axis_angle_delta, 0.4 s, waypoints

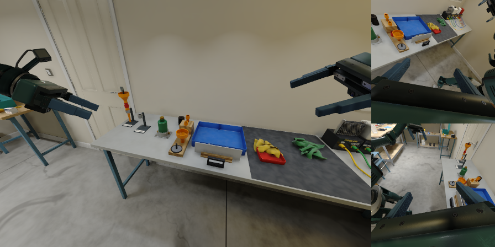R 355 -355 517, 40 78 -48, 91 -31 26, 110. L 496 189 462, 12 -81 -57, -94 -27 19, 110. Base. Head -11 29. Camera 119 -17 603, 86 -16 -49, -18 -98 0

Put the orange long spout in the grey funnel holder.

right position: 0.0 0.0 0.0
left position: 0.0 0.0 0.0
base: 2.0 1.2 -1.8
